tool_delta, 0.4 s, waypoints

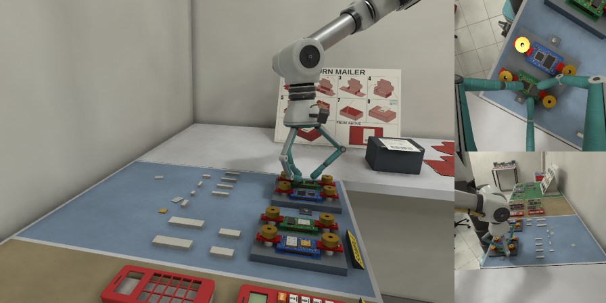R 184 289 650, 8 99 -13, -97 11 23, 30, tips 0 -21 167, 18 11 168, -19 11 168. Base. Camera 298, 0 30 95, 100 -2 0

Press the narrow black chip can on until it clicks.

R501501498499499500493t500505501i495497500m506496500 B500500500
